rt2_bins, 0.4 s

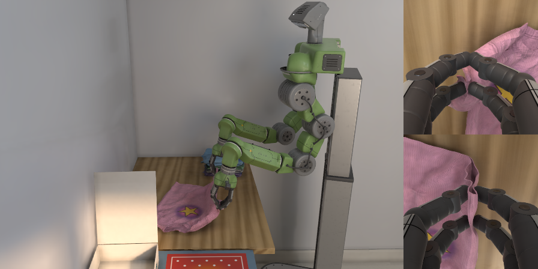R 442 36 117, 20 6 -98, -93 -29 -21, 0, tips 20 -6 148, 18 9 148, -18 8 148, -18 -6 148. L 352 340 117, 21 7 -98, 93 28 22, 0, tips 19 3 147, 18 -6 148, -18 -11 145, -18 4 146. Base. Camera 13 1681 910, 28 -90 -33, -96 -29 -1

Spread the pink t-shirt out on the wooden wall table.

0 105 122 105 125 137 128 255 128 128 128 128 128 128 128 128 128 128 128 128 105 122 105 125 138 128 255 128 128 128 128 128 128 128 128 128 128 128 128 128 128 128
